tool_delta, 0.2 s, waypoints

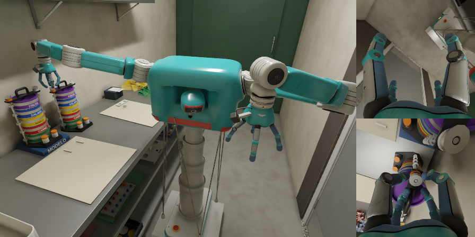R -726 390 1127, -1 100 -3, -68 2 73, 35, tips 0 -24 124, 25 0 123, 0 24 123, -24 0 123. L 224 356 506, 0 100 0, -95 0 32, 126, tips 0 73 123, 73 0 123, 0 -73 123, -73 0 123. Base. Camera 696, 0 47 88, 100 0 0

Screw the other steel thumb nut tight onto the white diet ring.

R500500497500500483499t500501500i500500500m500499500r500500500 L500500500500500500500 B500500500
